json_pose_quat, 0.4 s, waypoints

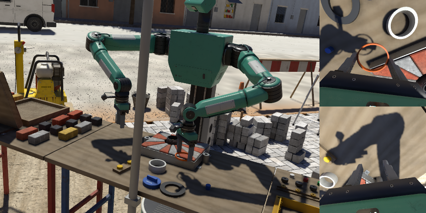R 529 -223 139, 0 0 -100, -65 -76 0, 54. L 577 163 95, 1 1 -100, -58 -81 -1, 83. Base. Camera 1891 611 748, -87 -39 -30, -44 89 9
{"right": {"position": [0.529, -0.223, 0.139], "rotation": [0.002, -0.938, 0.346, 0.000], "gripper": 0.054}, "left": {"position": [0.577, 0.163, 0.095], "rotation": [0.005, -0.952, 0.306, -0.005], "gripper": 0.083}, "base": [0.000, 0.000, 0.000]}

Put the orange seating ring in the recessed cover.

{"right": {"position": [0.529, -0.224, 0.139], "rotation": [0.003, -0.938, 0.346, 0.000]}, "left": {"position": [0.442, 0.068, 0.103], "rotation": [0.001, -0.952, 0.306, -0.005], "gripper": 0.079}}
